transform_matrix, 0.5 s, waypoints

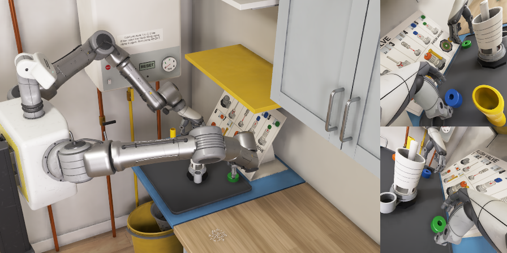R 741 -186 62, -4 8 -100, 58 81 4, 65, tips 12 10 134, 25 91 136, 7 92 135, -11 44 71. L 741 82 73, 0 0 -100, -71 71 0, 65, tips 12 -10 134, 25 -92 136, 7 -91 135, -11 -44 71. Base. Camera -330 -1412 1224, 50 70 -51, 82 -58 0
right matrix: -0.812 0.582 -0.035 0.741 0.579 0.812 0.080 -0.186 0.076 0.045 -0.996 0.062; gripper: 0.065; thumb: 0.012 0.010 0.134; index: 0.025 0.091 0.136; middle: 0.007 0.092 0.135; ring: -0.011 0.044 0.071
left matrix: -0.706 -0.708 0.002 0.741 -0.708 0.706 0.002 0.082 -0.003 -0.001 -1.000 0.073; gripper: 0.065; thumb: 0.012 -0.010 0.134; index: 0.025 -0.092 0.136; middle: 0.007 -0.091 0.135; ring: -0.011 -0.044 0.071
base: 0.000 0.000 0.000

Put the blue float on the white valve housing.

right matrix: -0.862 0.506 -0.006 0.753 0.506 0.862 0.006 -0.187 0.008 0.002 -1.000 0.061; thumb: 0.011 0.010 0.134
left matrix: -0.706 -0.708 0.002 0.740 -0.708 0.706 0.001 0.082 -0.002 0.000 -1.000 0.074; thumb: 0.012 -0.011 0.134; middle: 0.007 -0.092 0.135; ring: -0.011 -0.044 0.072
base: 0.000 -0.001 0.000
